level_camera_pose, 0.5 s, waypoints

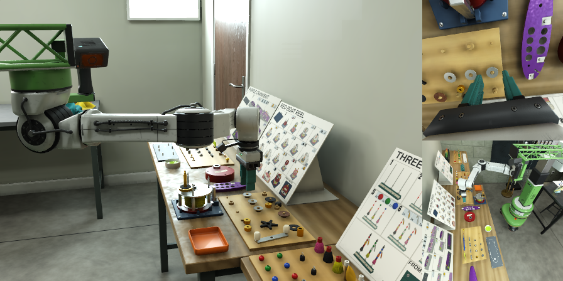R 119 508 1254, 0 100 0, -28 0 96, 43. Base. Camera 564, 0 27 96, 100 1 0
R530627564500600500472500596043 B500500500

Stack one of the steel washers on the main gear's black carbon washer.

R529634563
